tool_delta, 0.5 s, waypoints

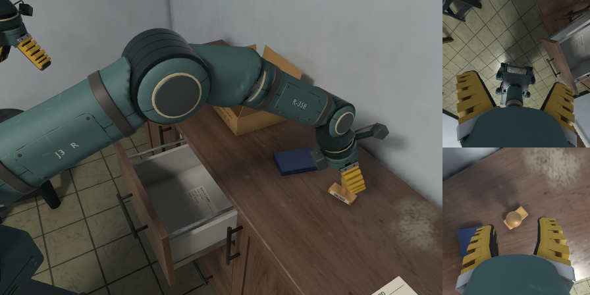R 287 549 523, 41 91 10, 24 0 -97, 62. L -485 414 757, 0 100 0, 96 0 -27, 87. Camera 865, 1 67 74, 100 -1 0

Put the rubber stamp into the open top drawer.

R494495555500500500499 L500500500500500500501
